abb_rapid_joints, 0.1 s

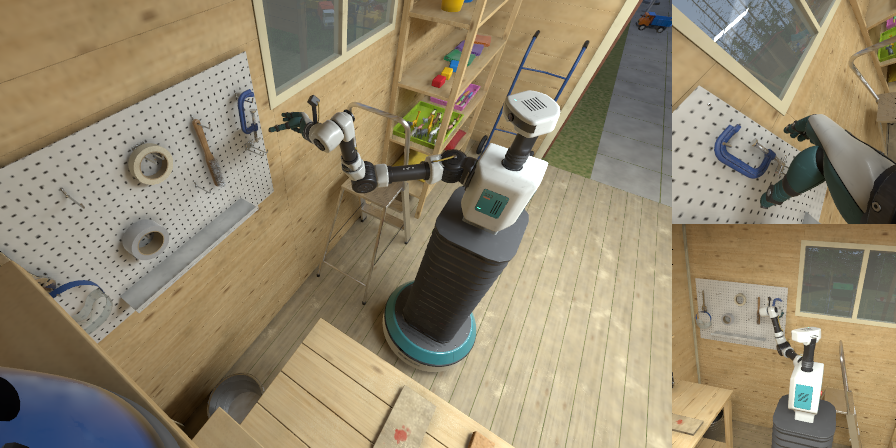R joints 72 52 89 131 109 -70, 360 -700 642, 36 -91 -22, -93 -33 -17, 96, tips 15 -9 124, 21 103 125, 4 103 125, -12 104 122, -28 102 103. Torso joints 431. Camera 1028 -17 1239, -53 -36 -77, -57 82 0
MoveAbsJ [72.1,51.7,89.2,131.4,109.3,-70.5], vmax, fine, tool0;
g_MoveTo 96.0;
Set_thumb [15.2,-9.5,123.9];
Set_index [20.9,103.3,125.1];
Set_middle [4.1,103.3,125.3];
Set_ring [-12.1,103.9,121.8];
Set_little [-28.0,102.3,103.4];
Set_torso [431.2];

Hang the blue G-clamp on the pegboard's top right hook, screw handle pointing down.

Stop;
